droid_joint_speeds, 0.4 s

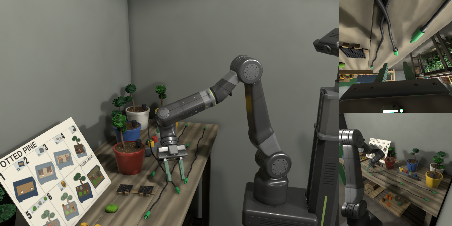R joints -28 27 82 46 77 76, 413 312 56, -33 62 -71, -88 -47 0, 40. Torso joints 258. Base. Camera 131 1424 692, 25 -92 -32, -97 -26 -1

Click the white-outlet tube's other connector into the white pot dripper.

[0.01, -0.01, -0.01, 0.00, 0.02, 0.01, 0.64, 0.000, 0.000, 0.000, 0.000]
